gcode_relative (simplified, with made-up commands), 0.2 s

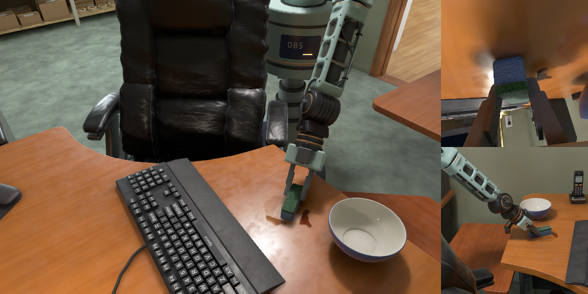R 834 -11 15, 66 -20 -73, 29 96 0, 28. Camera 1402 -78 624, -77 -14 -63, -16 99 -3

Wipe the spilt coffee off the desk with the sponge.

G91 G1 X5.9 Y19.7 Z0.0 A0.0 B0.0 C0.0 S18.6
